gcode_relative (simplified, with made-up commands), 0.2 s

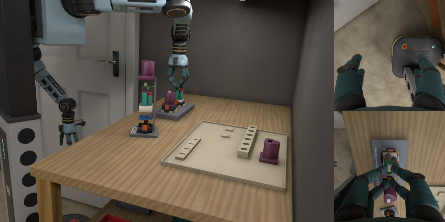R 511 -187 982, 0 -1 -100, 50 -87 1, 5, tips 19 -11 132, 19 10 131, -19 6 130, -19 -6 130. L 181 249 608, 0 0 -100, 0 -100 0, 112, tips 19 66 131, 19 -66 131, -19 -66 131, -19 66 131. Base. Camera -372 -1151 1224, 63 73 -27, 77 -64 5

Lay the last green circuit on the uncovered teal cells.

T1 G91 G1 X-0.1 Y-0.1 Z-3.8 A0.0 B0.0 C0.0 S0.2
